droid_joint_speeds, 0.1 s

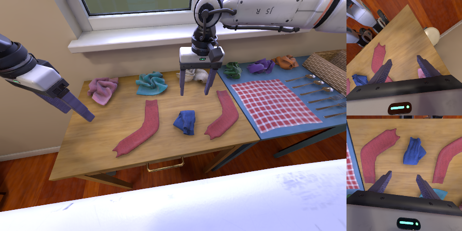R joints 107 32 -106 92 -75 84 -116, 487 -145 930, -1 0 -100, 10 99 0, 88. L joints 99 62 -86 115 99 -96 27, 412 266 963, 4 -4 -100, 46 89 -2, 90. Torso joints 317. Base. Head -8 55. Camera 141 -10 1275, 57 -8 -82, -14 -99 0

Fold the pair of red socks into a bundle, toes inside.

[-0.12, -0.50, 0.08, -0.39, 0.02, 0.01, 0.06, 0.31, -0.15, 0.13, 0.06, 0.38, -0.09, 0.37, -0.12, 0.30, 0.000, 0.000, 0.000, 0.00, 0.00, 0.00]
